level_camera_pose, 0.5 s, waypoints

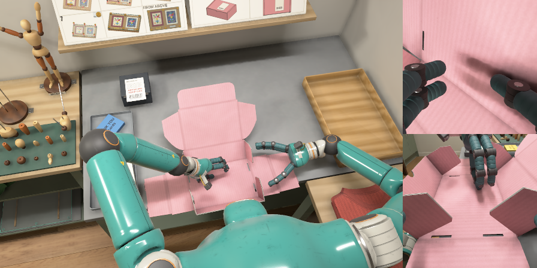R 233 1079 533, -95 23 -20, -21 -2 98, 126, tips 0 -75 146, 12 74 147, -12 74 147. L 63 1130 524, 57 78 25, -71 63 -31, 44, tips 0 29 144, 12 -32 147, -12 -32 147. Base. Camera 1944, 0 85 52, 100 -1 0
R558770383405523480479498598126t500500500i500500500m500500500 L516783381557578525429563469044t500500500i500500500m500500500 B500500500

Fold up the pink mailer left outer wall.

R548764382402507480479496598126t500499500m500500499 L515786380558578524429563468078t500534502i500499500
